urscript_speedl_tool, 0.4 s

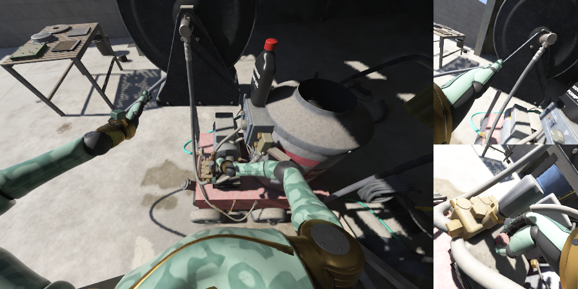R 20 714 342, 1 100 0, -32 1 95, 22, tips 12 22 104, 18 56 106, 3 57 105. L -176 318 361, 82 34 46, 49 0 -87, 24, tips 47 -87 62, 22 -120 81, 3 -129 86. Head -14 54. Camera 1250, 0 82 58, 100 0 0

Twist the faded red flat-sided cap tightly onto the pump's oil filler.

speedl(in_tool([0.000, 0.004, 0.000, -0.01, 0.01, 1.69]), a=5) # right
rq_move(235) # right
set_thumb([0.000, -0.007, 0.001]) # right
set_index([0.000, 0.004, 0.001]) # right
set_middle([0.000, 0.000, 0.000]) # right
speedl(in_tool([-0.001, -0.001, -0.001, 0.00, 0.00, 0.00]), a=5) # left
rq_move(178) # left
set_thumb([0.000, 0.000, 0.000]) # left
set_index([0.000, 0.000, 0.000]) # left
set_middle([0.000, 0.000, 0.000]) # left
set_head([0.00, 0.00])
